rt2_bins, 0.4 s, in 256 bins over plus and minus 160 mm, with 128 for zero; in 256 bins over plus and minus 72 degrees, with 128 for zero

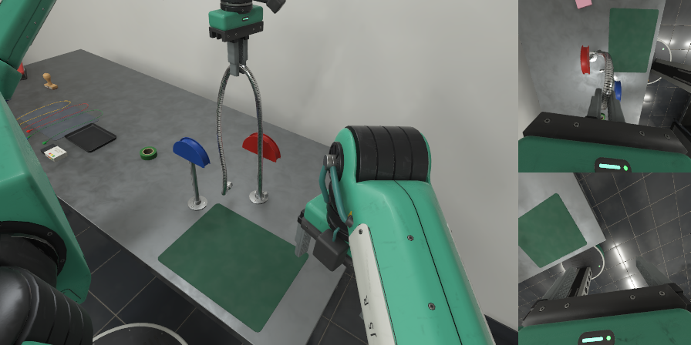R 409 -369 1200, 0 0 -100, 0 -100 0, 110. L 569 67 1313, 0 -3 -100, -99 -13 0, 11. Camera 173 -466 1590, 50 56 -66, 77 -64 4

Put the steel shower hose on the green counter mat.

0 128 128 128 128 128 128 0 90 80 128 130 128 121 255
